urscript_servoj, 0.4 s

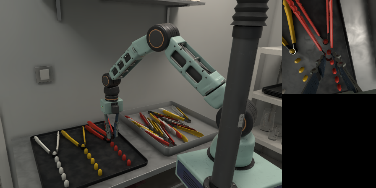R joints -34 46 -7 86 6 48 16, 523 278 77, 0 0 -100, 16 -99 0, 25. Torso joints 425. Base. Camera -447 525 614, 88 -36 -31, -37 -93 3
servoj([-0.5912, 0.8014, -0.1139, 1.5051, 0.1065, 0.8382, 0.2839])
rq_move(210)
set_torso([0.425])
set_base([0.000, 0.000, 0.0000])

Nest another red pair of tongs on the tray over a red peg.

servoj([-0.5856, 0.8593, -0.1084, 1.5061, 0.1129, 0.7791, 0.2865])
rq_move(255)
